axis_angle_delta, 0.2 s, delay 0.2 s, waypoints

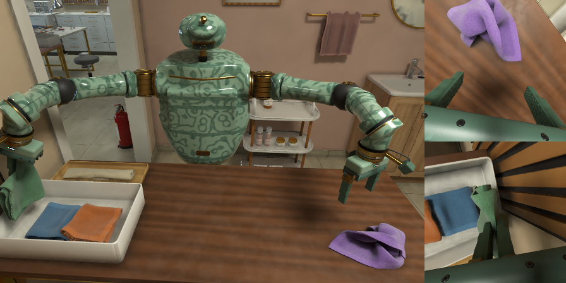R 564 -488 213, 0 -38 -92, 1 -92 38, 9. L 541 466 170, 0 0 -100, 51 -86 0, 100. Base. Camera 1153 99 686, -86 -5 -51, -6 100 0

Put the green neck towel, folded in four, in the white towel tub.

right position: 0.0 -2.2 -3.3; rotation: -1.00 -0.05 0.01 6.0; gripper: 0.6
left position: 0.0 0.1 0.0
base: 0.0 0.0 0.0
